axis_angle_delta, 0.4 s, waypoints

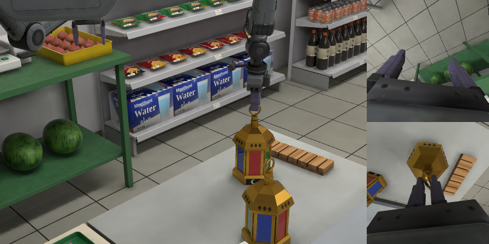R 159 -585 281, 0 0 -100, 94 -34 0, 16. L 534 -2 427, 0 0 -100, 0 100 0, 94. Base. Camera -1435 -239 998, 90 -5 -43, -7 -100 -3

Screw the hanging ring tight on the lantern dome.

right position: 0.0 0.0 -0.1; rotation: 0.02 0.05 -1.00 0.5; gripper: 0.0
base: 0.0 0.0 0.0
